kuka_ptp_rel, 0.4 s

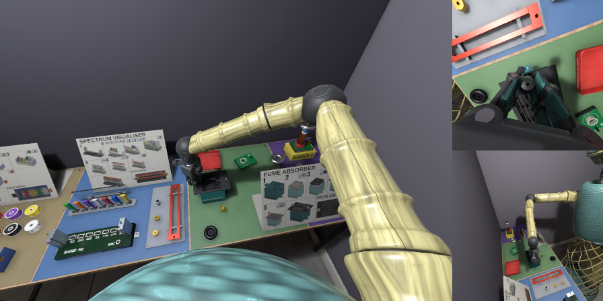R joints 96 3 63 99 -88 -63 -156, 600 209 133, 0 0 -100, 94 -34 0, 22. Torso joints 832. Base. Head 6 46. Camera 130 8 849, 69 7 -72, 10 -99 0

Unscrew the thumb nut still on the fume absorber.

PTP_REL {A1 0.09, A2 -0.10, A3 -0.05, A4 -0.03, A5 0.08, A6 -0.10, A7 -0.40}
GRIP(35.8)
